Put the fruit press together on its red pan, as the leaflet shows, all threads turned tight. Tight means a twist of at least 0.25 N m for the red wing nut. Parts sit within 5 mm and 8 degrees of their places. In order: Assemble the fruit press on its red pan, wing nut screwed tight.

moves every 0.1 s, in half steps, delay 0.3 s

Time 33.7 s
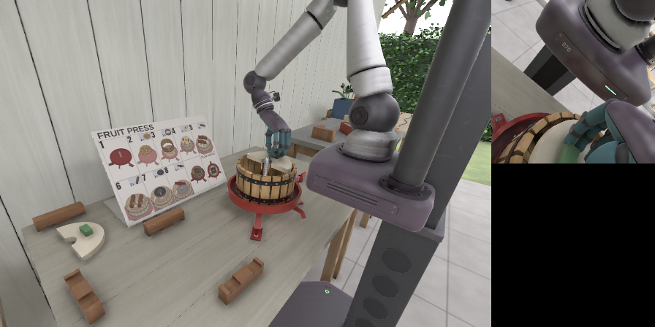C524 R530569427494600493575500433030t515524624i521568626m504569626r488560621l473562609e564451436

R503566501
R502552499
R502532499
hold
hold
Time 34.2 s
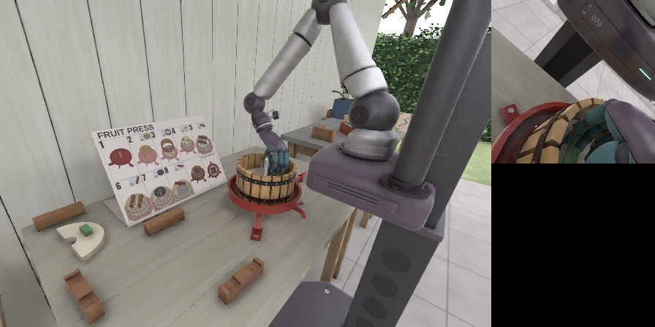C524 R531585427494600493575500433030t515524624i521569626m504569626r488560621l473562609e558461448

Rt504530490i499480494
Rt504532489m501490496
Ri499479493m501489496
Rt502517496i500489498m500495499
Rt500499500i501500500m499500500
Rt500498500i500502500m500502500r500502500l500502500
Rt500496500i500504500m500504500r500505500l500505500
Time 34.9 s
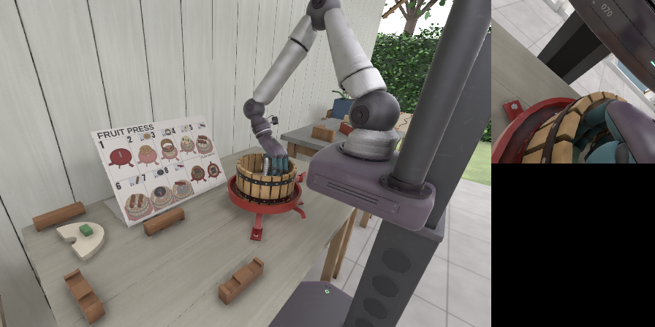C524 R531588427494600493575500433030t515524624i521568626m504569625r488560621l473562609e557462449

Rt500492499i499509499m500509499r500511500l499514500
Rt500494500i500507499m500507500r500511500l500514500
Rt500498500i500503499m500502500r500511500l500510500
hold
R502488499i500499500
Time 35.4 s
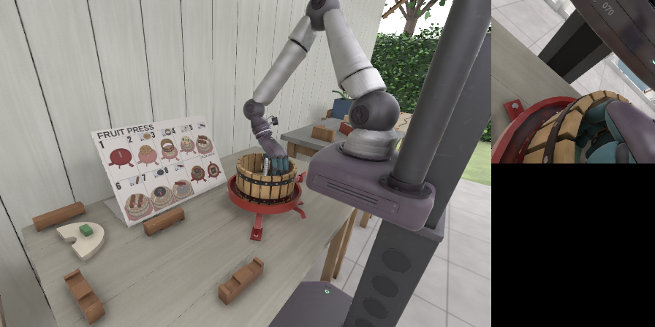C524 R531589427494600493575500433047t515516624i521577626m504578625r488570621l472575609e557462449

R502468499t500501500i500499500
R503442501
R503418501
R503402501
R502394499
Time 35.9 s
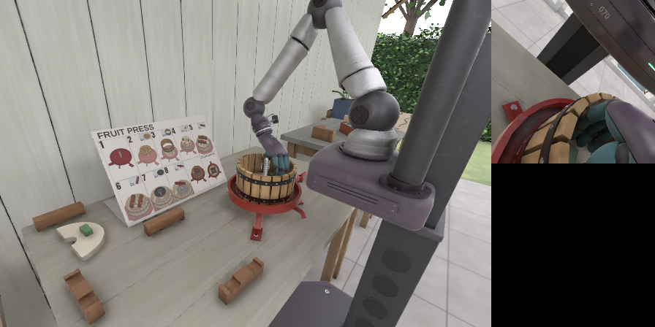C524 R531585427494600493575500433045t515517624i521577625m504577626r488577621l472578609e559459447

R502394499
R502396499
R502410499
R502428499
R502450499
